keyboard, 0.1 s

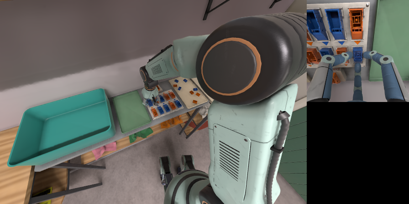R -22 550 380, -3 100 7, -99 -4 15, 30, tips 0 -23 146, 20 12 147, -19 11 146. Camera 592, 0 83 56, 100 0 0

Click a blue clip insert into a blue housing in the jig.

> d1 s3 i1 q1
